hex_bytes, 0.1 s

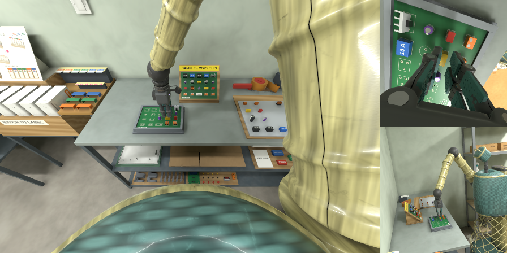R -122 480 507, 1 100 0, -1 0 -100, 17. Base. Camera 554, 0 76 65, 100 0 0

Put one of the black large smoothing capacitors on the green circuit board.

86380B7A9800800800A83800800800
